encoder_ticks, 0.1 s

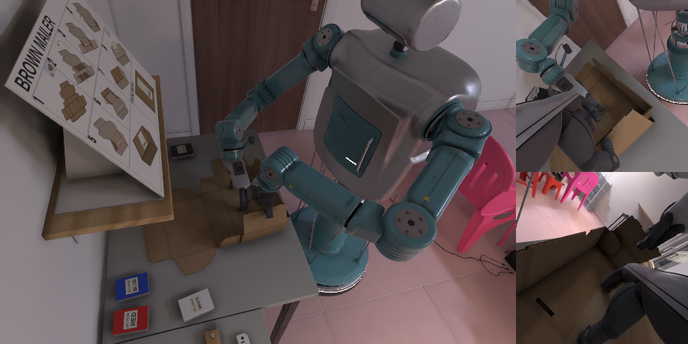R joints 41 26 -45 95 63 -69 -47, 475 -74 15, 12 1 -99, 9 100 2, 80, tips 15 0 125, 20 96 125, 4 95 125. L joints 85 27 -85 98 82 -72 -31, 469 65 113, 14 31 -94, 11 94 32, 22, tips 17 -21 106, 17 -73 108, 6 -44 74. Torso joints 280. Base. Camera 776 473 822, -38 -56 -73, -87 48 9
2520,2347,1541,3128,2768,1263,1518,80,15,0,125,20,96,125,4,95,125,3017,2359,1078,3159,2984,1233,1700,22,17,-21,106,17,-73,108,6,-44,74,280,0,0,2048

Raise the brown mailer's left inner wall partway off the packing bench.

2516,2342,1532,3108,2757,1266,1511,80,15,0,124,21,94,125,4,95,125,2973,2476,1126,3178,3049,1282,1581,22,17,-22,106,17,-73,108,6,-44,74,279,0,0,2048
